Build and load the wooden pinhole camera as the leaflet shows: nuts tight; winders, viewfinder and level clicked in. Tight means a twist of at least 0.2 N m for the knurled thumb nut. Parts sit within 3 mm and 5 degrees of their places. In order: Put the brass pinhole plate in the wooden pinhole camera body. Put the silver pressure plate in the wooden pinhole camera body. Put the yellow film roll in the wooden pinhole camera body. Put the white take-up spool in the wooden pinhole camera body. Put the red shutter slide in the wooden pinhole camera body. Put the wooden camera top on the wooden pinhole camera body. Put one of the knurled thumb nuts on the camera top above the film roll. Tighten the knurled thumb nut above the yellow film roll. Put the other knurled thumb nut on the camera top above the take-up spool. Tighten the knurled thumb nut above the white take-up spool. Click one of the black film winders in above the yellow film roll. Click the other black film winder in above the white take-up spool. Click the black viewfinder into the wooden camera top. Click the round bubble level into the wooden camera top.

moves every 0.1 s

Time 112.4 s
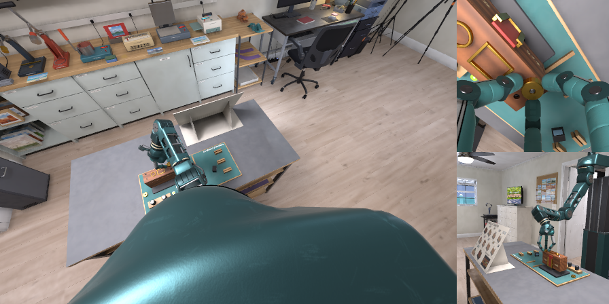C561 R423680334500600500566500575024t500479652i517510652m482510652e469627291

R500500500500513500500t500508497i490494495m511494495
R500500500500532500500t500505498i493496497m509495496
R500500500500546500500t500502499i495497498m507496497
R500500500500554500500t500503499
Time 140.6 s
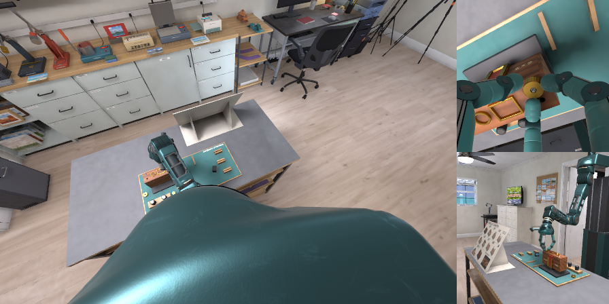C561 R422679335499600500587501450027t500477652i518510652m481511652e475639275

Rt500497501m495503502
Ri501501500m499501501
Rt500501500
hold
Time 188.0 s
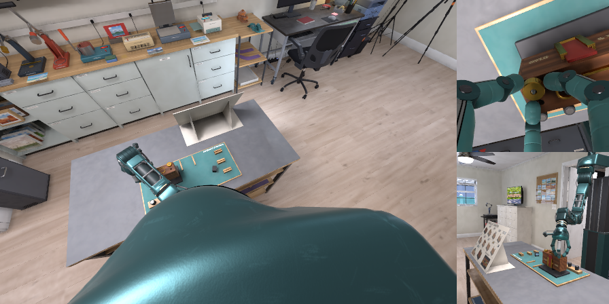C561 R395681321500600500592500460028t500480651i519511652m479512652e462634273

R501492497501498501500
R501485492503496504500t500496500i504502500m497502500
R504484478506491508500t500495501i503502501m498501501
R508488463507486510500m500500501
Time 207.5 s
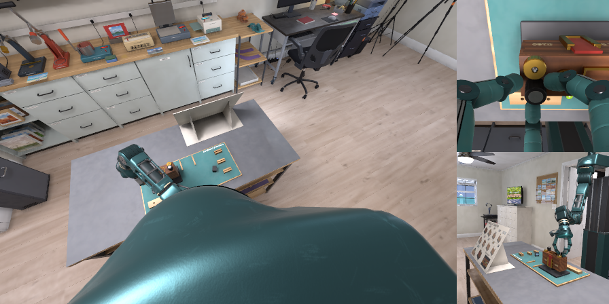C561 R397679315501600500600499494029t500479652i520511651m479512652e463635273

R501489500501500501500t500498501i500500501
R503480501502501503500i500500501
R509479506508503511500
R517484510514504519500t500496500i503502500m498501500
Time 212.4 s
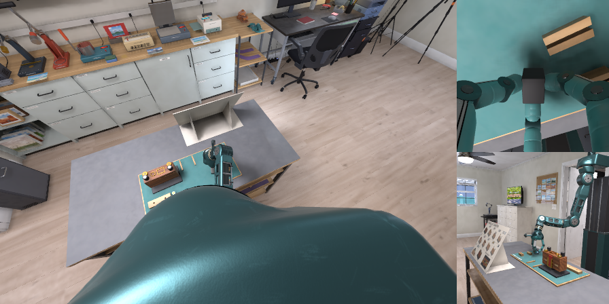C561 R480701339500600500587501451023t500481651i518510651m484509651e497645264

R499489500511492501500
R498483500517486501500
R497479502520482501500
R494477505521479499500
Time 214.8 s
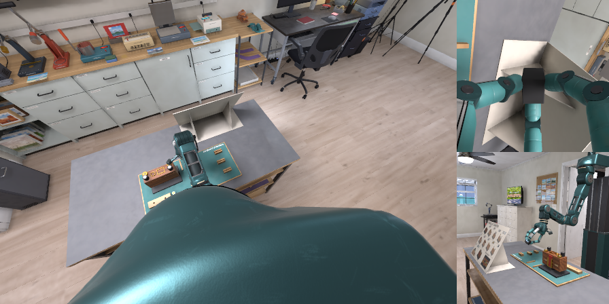C561 R440671359467564569487424564023t500481651i518510651m484509651e484641274

R479499497510477481500i478486486
R480499495510478481500i478486486
R480500493510478481500i478486486
R480500492509478481500i478486486
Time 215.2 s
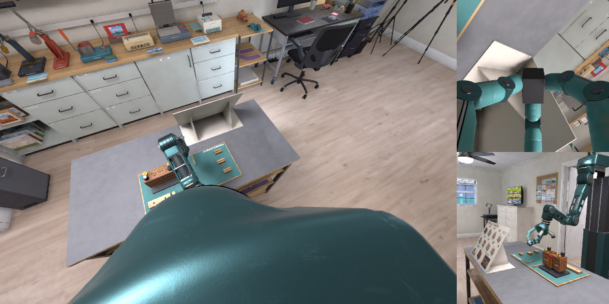C561 R431671357462565566448426543023t500481651i518510651m484509651e479640273

R481500491508478481500i478486486
R482499489508477481500i478486486m520488488
R483500488508477481500i478486486
R484500487508477481500i478486486
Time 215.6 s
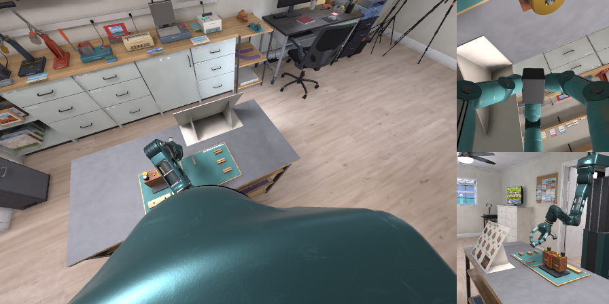C561 R424671352459568561421441513023t500481651i518510651m484509651e475640271

R485500486508477481500i478485486
R486500485507477481500i479485486
R487500484507476481500i479485486
R488499484506476481500i479485486
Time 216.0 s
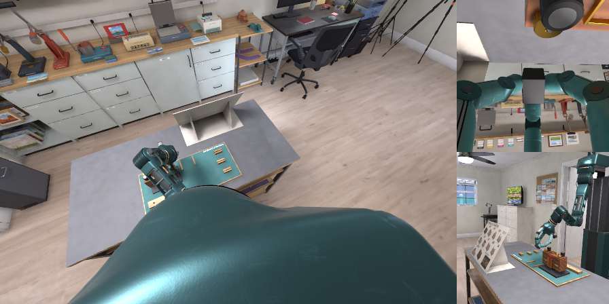C561 R418671346459573555409465478023t500481651i518510651m484509651e473640268

R489499484505476481500t500518491i479485486
R491500484504476481500i479485486
R492500483504476482500i479485486
R493500483503475482500i479485486
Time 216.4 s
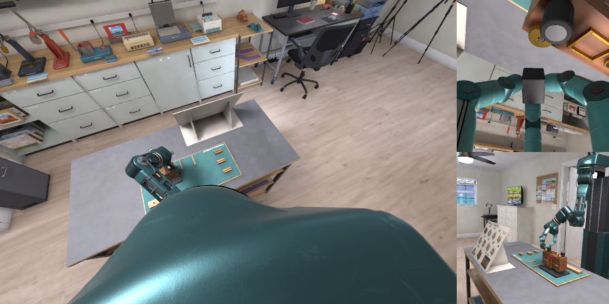C561 R415671338462581545416491446023t500481651i518510651m484509651e472641264

R494500483502475482500i479485486
R495500484500475482500i479485486
R496500484499475482500i479485486
R496499486497475482500i479485486m520488489
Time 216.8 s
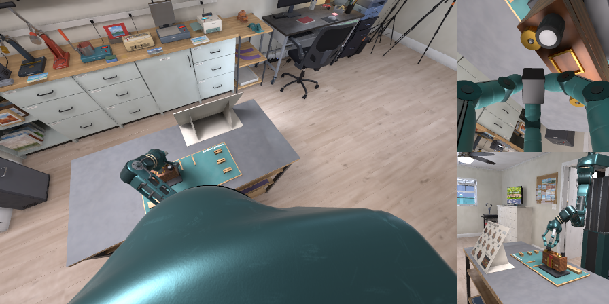C561 R413671331471590533441510420023t500481651i518510651m484509651e472641262

R497500487496475482500i479485486
R497500489494475483500i479485486
R498500491491476483500i479485486
R499499494489479483500i479485486
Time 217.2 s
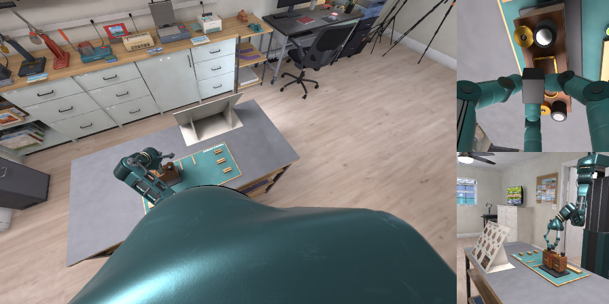C561 R412671327485598516475512404023t500481651i518510651m484509652e468640264

R499500496488482483500i479485486
R499500498489486487500i479485486
R499500500492491491500i479485486
R500500500496496496500i479485486
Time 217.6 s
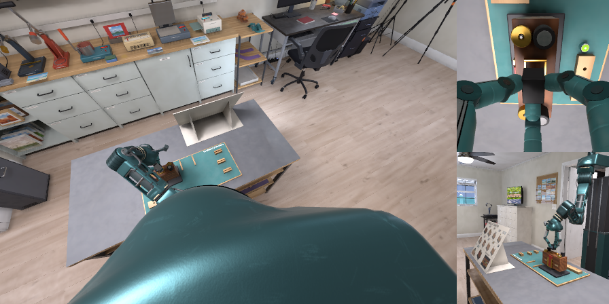C561 R413672325501600502494502400023t500481651i518510651m484509652e462635270

Ri479485486
R501500499500500500500i479485486
Ri479485486
Ri479485486
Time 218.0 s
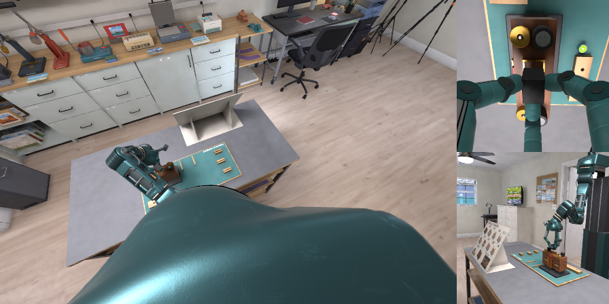C561 R413672325501600501494501400023t500481651i518510651m484509652e461635270

R500502500i479485486
R500504500500500499500i479484486
R500506499501500499500i479484486
R500506499i479484486
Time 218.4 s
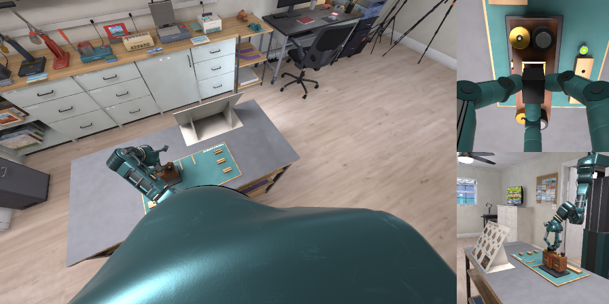C561 R413674325502600502494502400023t500481651i518510651m484509652e462635270

R500506499i479484486
R500505500i479484486
R500506500500500499500i479484486
R500506500i479484486
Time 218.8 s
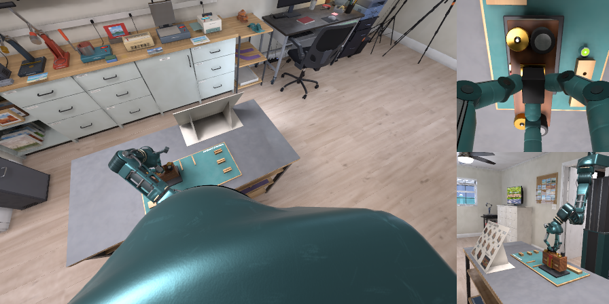C561 R413676325503600502494502400023t500481651i518510651m484509652e462636269

R500505501i479484486
R500505500i479484486
R500506500i479484486
R501507500i479484486
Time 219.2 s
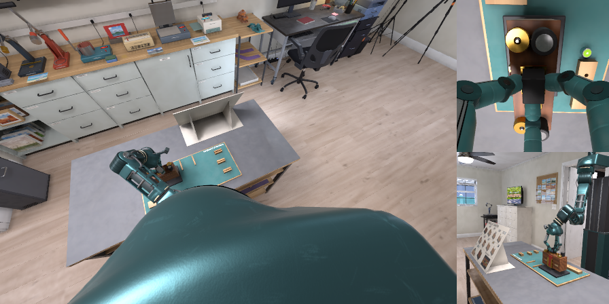C560 R412678325503600502494503400023t500481651i518510651m484509651e462636270

R501508500i479484486
R500510500i479484486
R500512500i479484487
R501514500i480484487
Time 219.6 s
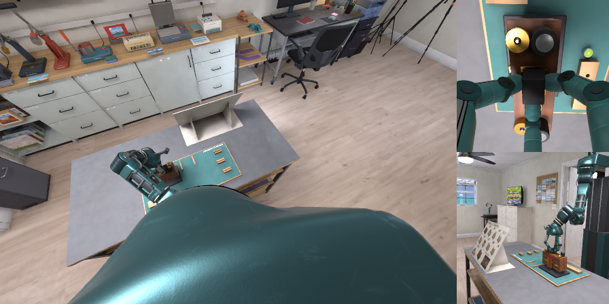C560 R412678326502600503494503400022t500481651i518510651m484509651e462636270

R499501501500500500500t500517492m521488487
R500501501
hold
hold
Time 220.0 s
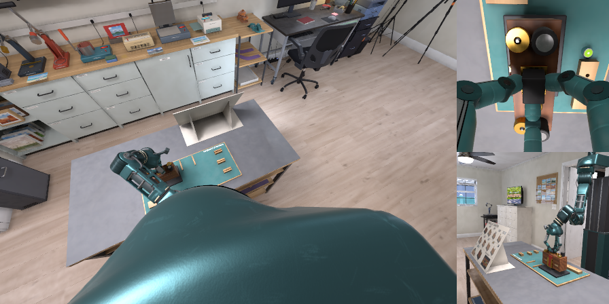C561 R412678325502600503494503400022t500481651i518510651m484509651e463636269

hold
hold
R501502500499500499500t500513494i483490491m517490491
R501501500t500504498i494496497m506497497
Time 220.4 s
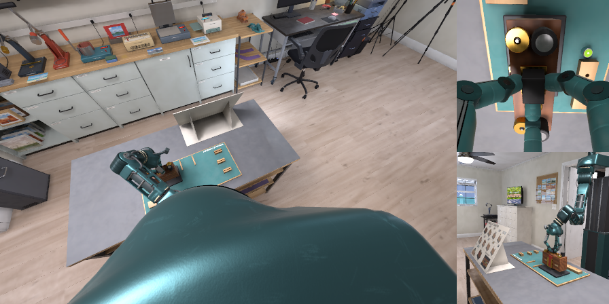C561 R412678325503600503494503400023t500480652i518510651m484509651e462636269

Rt500499500i501500500m499500500
Rt500499500
Rt500498500i501501500m499501500
Rt500498500i501501500m498501500
Rt500494500i505503500m494503500
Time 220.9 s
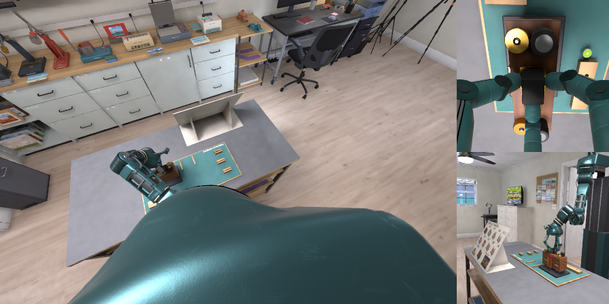C561 R413678325503600502494502400029t500477652i520512652m481511651e462636269

Rt500493500i506503500m493504500
Ri504502501m494503501
R500498500
R500489500501500501500t500499501
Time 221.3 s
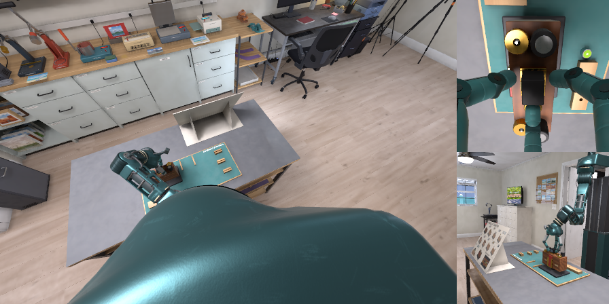C561 R413678325503600502494502400042t500471652i525515652m475514652e462636269

R500481500502501503500
R501483498508504509500
R503490495514506516500
R505495492518507521500
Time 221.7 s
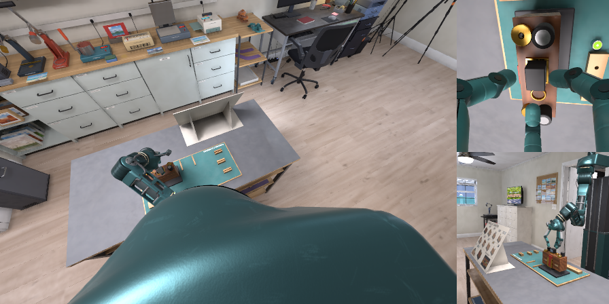C561 R413672324488598516487515402042t500470653i525514652m475515652e468639264

R506496492518507522500t500504500i498499500m502499500
R507498491518507523500t500506500i496498500m504498500
R506499491517506524500t500506500i496497500
R506500490516506525500t500504500i496498500m504498500
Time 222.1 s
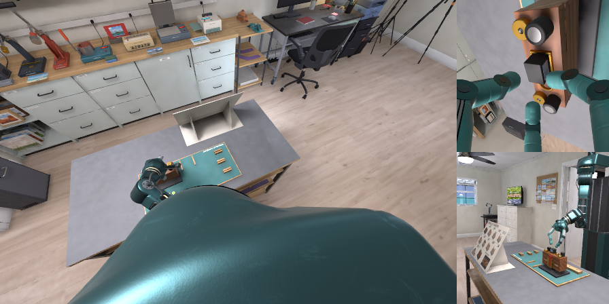C561 R415670322460582541470531410033t500476653i522512653m478513652e485646252

R506500490514507525500t500503499i497498499m503498499
R508500488511507525500t500507497i492495496m508495496
R509500486508507525500t500501500i499499500m501499500
R512501481500509523500t500499501
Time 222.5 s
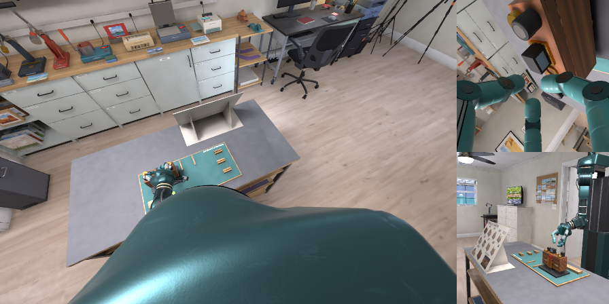C561 R418669317440557556450528418023t500480652i517510651m483510651e501647243

R513503479491511519500
R512506481482512508500
R510511485476510497500t500499500
R506514488474508489500
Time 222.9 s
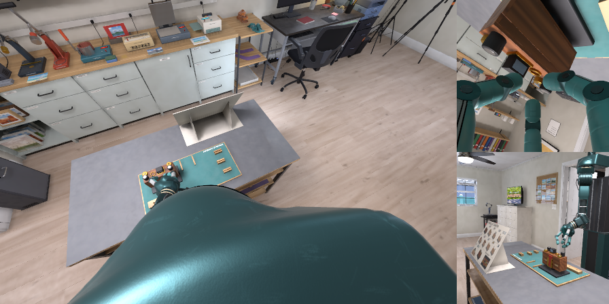C561 R423673309444567550436504423027t500478653i519511652m481511652e505647242

R504516491475507485500
R503518492476507482500
R503520494476507481500
R502523495477507480500
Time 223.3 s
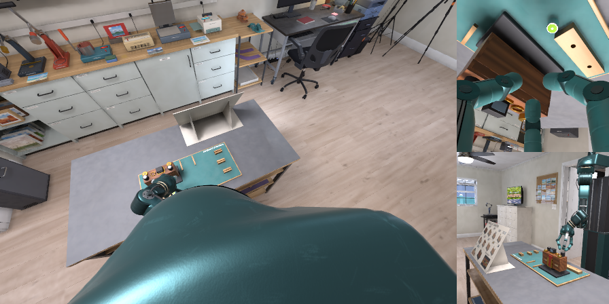C561 R425681305468591528428496431028t500478653i519511652m481511652e490647248

R501527496478507480500
R501532497480507480500
R501534499483507482500
R501530499488505487500
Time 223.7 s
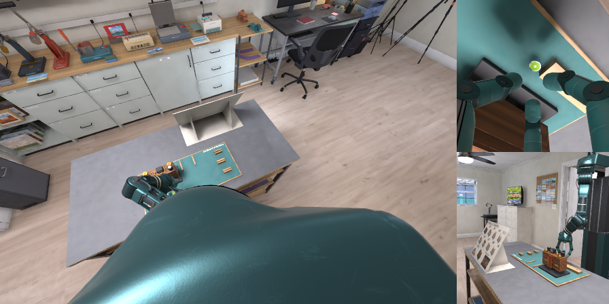C561 R426695303496600504421499439028t500478653i519511652m481511652e474643257

R501522499493503493500
R500512499497501497500
hold
R500500500
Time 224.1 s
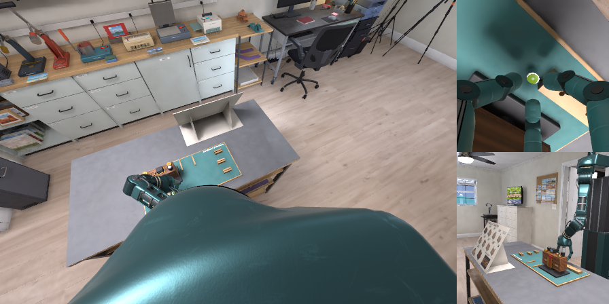C561 R426699303500600500420500440028t500478653i519511652m481511652e469641260

hold
R500501501500501500500t500502500i498499500m502499500
R500506501500504500500t500503499i497498499m503498499
R501511501501507500500t500508497i491495496m509495496
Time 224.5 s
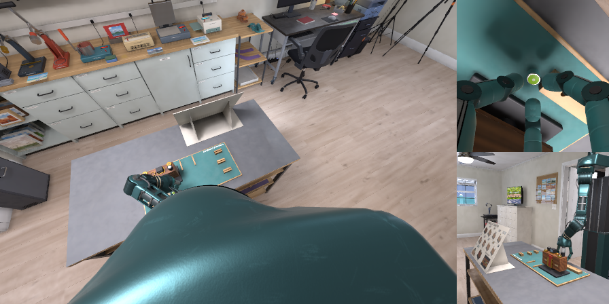C561 R427701303500600500418500443023t500480652i517510652m483510652e469641261

R501515500501507500500t500501500i499499500m501499500
R501516500t500504499i495497498m505497498
R500512500500502501500t500498501i502501502m497502502
R500506500t500503501i499499502m501499502
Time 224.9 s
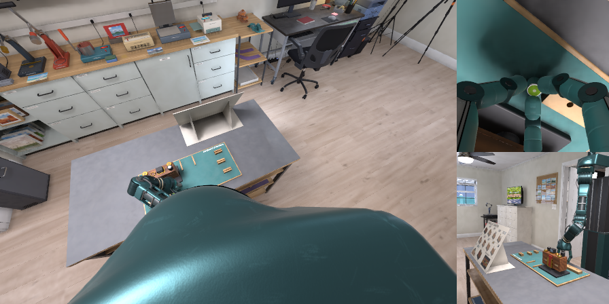C561 R427706303500600500415500448016t500483651i513508651m486508651e469640261

R500502500500500500500i504502502m496502502
Rt500503501
Rt500505500
R500499500t500505500
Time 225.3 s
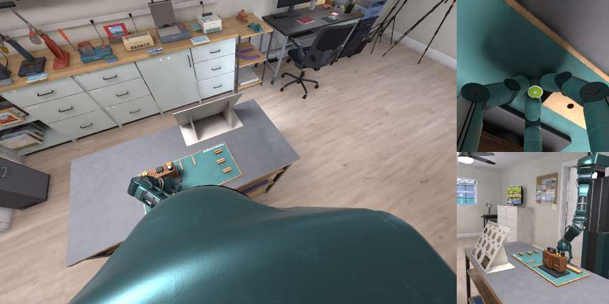C561 R427707303500600500415500448018t500487653i516510652m483510652e469640261

R500495500t500505500
R500491500t500505500
R500490500t500505500
R500492500t500502499i497498499m503498499
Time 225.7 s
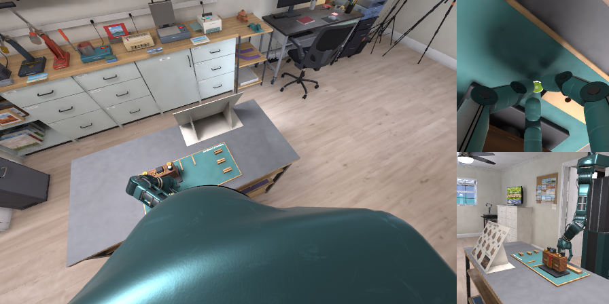C561 R427703303500600501415500448014t500493653i517510652m483510652e469641261

R500495500t500509494i486492493m514492493
Rt500502500i498499500m501499500
Ri498499502m501499502
Rm499501503
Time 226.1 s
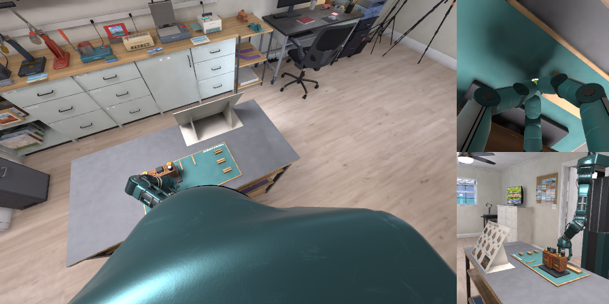C561 R427703303500600501415500448006t500496652i512507652m487508652e469641261

Ri497498501m502499501
Rt500492500i499499500
Rt500486500i504503499m496502500
Rt500486500i506504499m494503500
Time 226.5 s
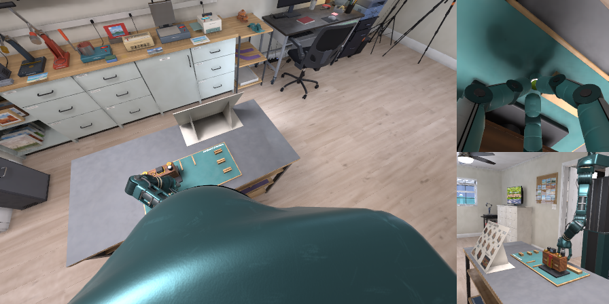C561 R427703303500600500415500448012t500486652i512507652m487507652e469641261

hold
hold
hold
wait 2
R499500500t500505500i496498500m504497500
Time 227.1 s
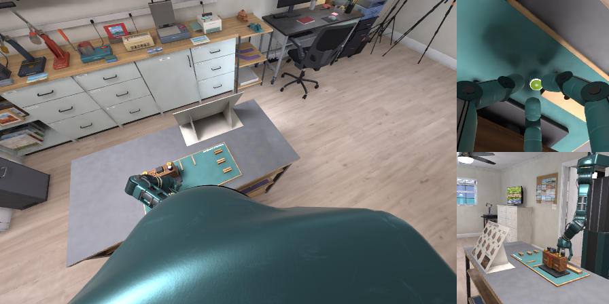C561 R427703303500600500415500448023t500480652i517510652m483510652e469641261

R499501499
R498501499t500505500m504497500
R498502498t500504500i496498500m504498500
R498502499t500505498i494497497m506496497
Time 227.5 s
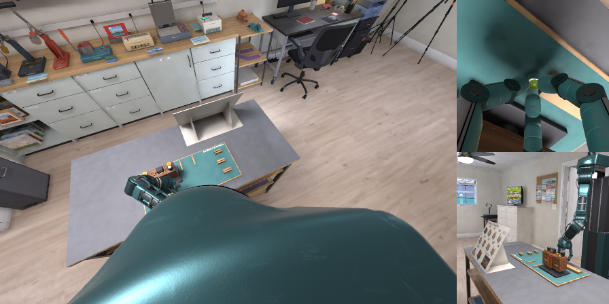C561 R426703303500600500415500448011t500487652i512507652m488507653e468640261

R499503499t500502500i499499500m502499500
R499504500t500503499i497498499m504498498
R500505500t500507497i492495496m509495495
R500503500t500501500i501500500m501500500
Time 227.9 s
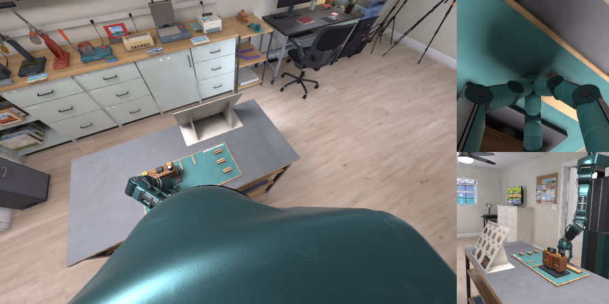C561 R426705303500600500415500448000t500491651i508504650m493504650e468640261

Rt500497501i502501502m497502502
hold
Rm496503503
Rm495503503
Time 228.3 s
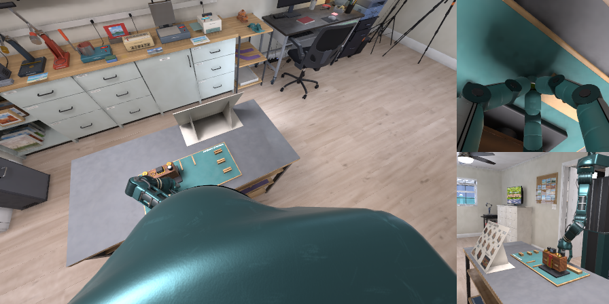C561 R426705303500600501415500448005t500488652i510506652m493504651e468640261

R503501501
R507501502m494503503
R509501503m494504503
R510501503
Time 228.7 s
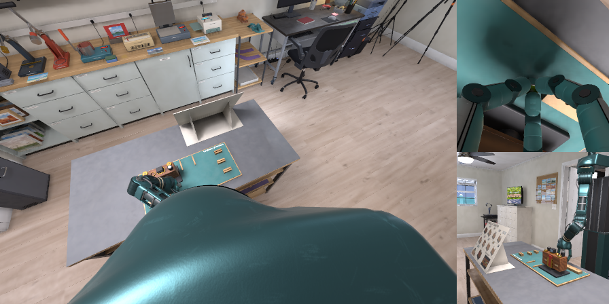C561 R428704304500600501415500448008t500488652i510506653m489506652e470641261

R508499503
R505497502t500497500i503502500m494504502
R501496501t500491500i508505500m489506501
R499496500t500491500m493504499
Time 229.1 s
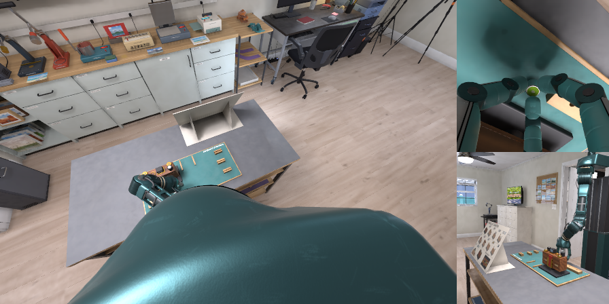C561 R430703304500600500415500448021t500482652i515508652m481511654e471641260

R498497499m497502498
R499497499m501499499
hold
hold
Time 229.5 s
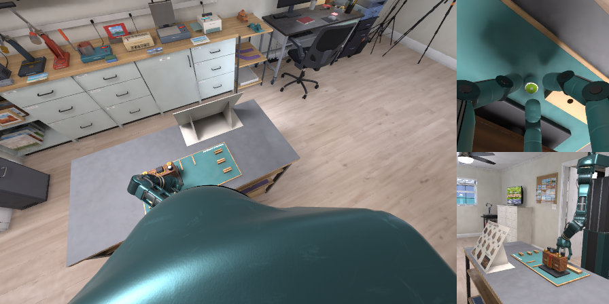C561 R429702304500600501415500448027t500478652i518511653m481511653e471641260

hold
R497502502500496500500i501501500
R495504504499493500500
R495508504499493500500
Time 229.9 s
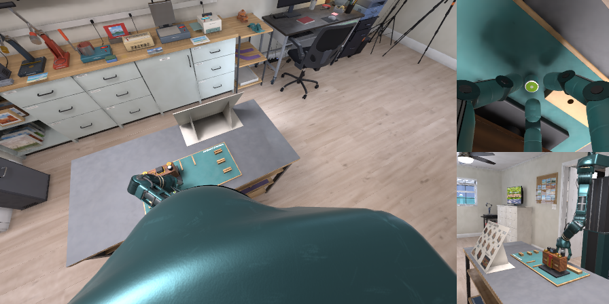C561 R428703305500600500418500443027t500478652i519511653m481511653e470641261

R498512503500496500500t500502501i497498500m503498500
R499510501t500504501i495497500m505497500
R500505500t500504500
R500501500t500506500i495497500m505497500
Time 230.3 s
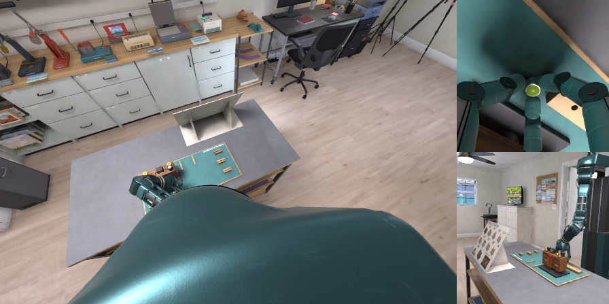C561 R428707305500600500420500441018t500482653i515509653m485508653e470641261

Rt500506500i495497500m505497500
Rt500505500i495497500m505497500
Rt500504497i493496496m507496496
Rt500512493i483490489m517490489
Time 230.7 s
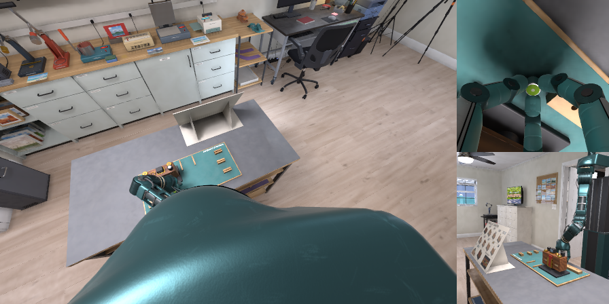C561 R428706305500600500419500441014t500485653i513508653m487507653e470641261

Rt500520488i475486481m525486481
Rt500521488i474485481m526485480
R500499500
R500495500i475486482m525485481
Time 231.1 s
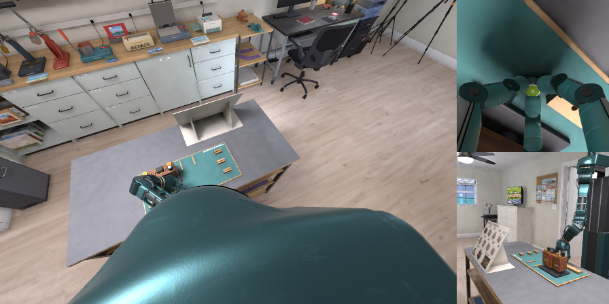C561 R428706305500600500419500441012t500486652i512507652m488507652e470641261

R500491500
R500490500
R500492500
R500495500
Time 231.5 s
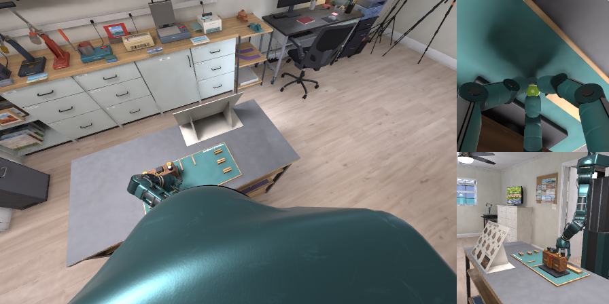C561 R428703305500600500419500441012t500486652i512507652m488507652e470641261

hold
hold
hold
R500489500501499502500
R500476500504498504500
